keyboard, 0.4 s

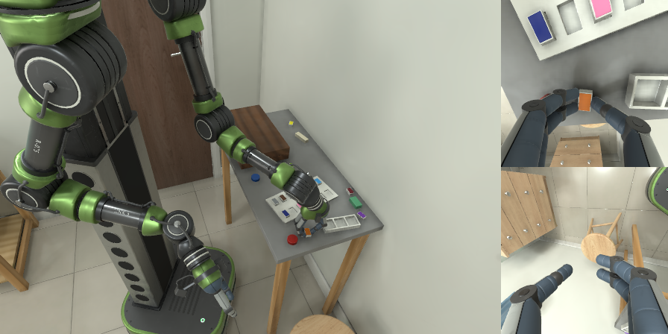R -39 786 329, 43 87 -25, -36 42 84, 34, tips 0 -26 145, 12 25 146, -12 25 146. L 214 877 620, -5 100 -1, 99 5 12, 15, tips 0 17 145, 12 -15 146, -12 -15 147. Base. Camera 1700, 1 68 73, 100 -2 0

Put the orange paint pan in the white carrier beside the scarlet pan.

L> d28 r27 w61 q9 x14
